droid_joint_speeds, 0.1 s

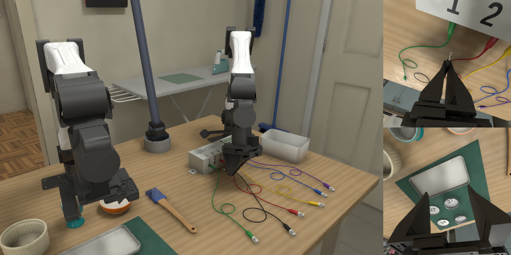R joints -1 26 74 82 87 1, 397 -295 117, -2 5 -100, 3 100 4, 75. L joints 34 5 120 37 94 48, 320 101 35, 29 -12 -95, -23 95 -19, 7. Camera 912 -368 494, -80 45 -39, 49 87 0

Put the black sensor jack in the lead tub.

[0.00, 0.00, 0.00, 0.00, 0.00, 0.00, 0.00, -0.31, -0.12, -0.17, -0.12, -0.30, 0.00, 1.00]
